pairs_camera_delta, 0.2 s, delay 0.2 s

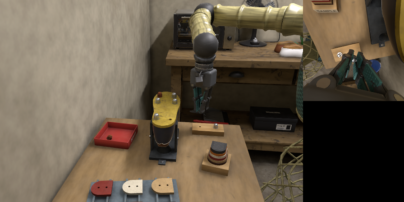R 189 20 977, 2 91 41, -78 -24 58, 11. Camera 535, -2 -91 -41

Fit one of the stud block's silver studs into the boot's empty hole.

position x=-28 y=-59 z=-65 rotation rx=-2.8 ry=-2.6 rz=+7.0 grip=-11
